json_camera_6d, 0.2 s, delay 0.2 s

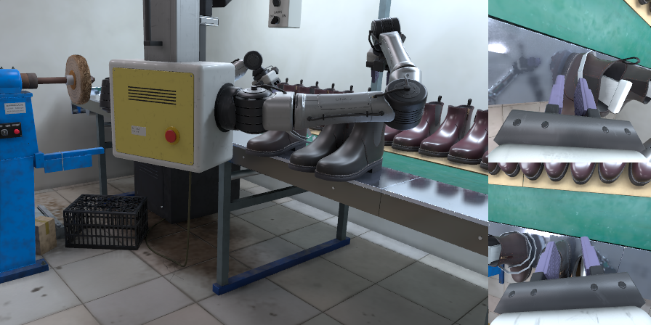R 451 -275 1455, 17 69 70, 83 28 -48, 36. L 122 -243 1725, 50 85 19, 62 -19 -76, 20. Base. Camera 1136, 3 -97 -26
{"right": {"position": [0.451, -0.275, 1.455], "rotation": [0.527, -0.664, 0.530, 0.833, 0.281, -0.476], "gripper": 0.036}, "left": {"position": [0.122, -0.243, 1.725], "rotation": [0.609, -0.497, 0.618, 0.616, -0.194, -0.763], "gripper": 0.020}, "base": [0.000, 0.000, 0.000]}

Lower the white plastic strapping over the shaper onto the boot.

{"right": {"position": [0.451, -0.275, 1.455], "rotation": [0.527, -0.664, 0.531, 0.833, 0.281, -0.476], "gripper": 0.036}, "left": {"position": [0.090, -0.318, 1.708], "rotation": [0.610, -0.497, 0.618, 0.616, -0.194, -0.764], "gripper": 0.020}, "base": [0.000, 0.000, 0.000]}
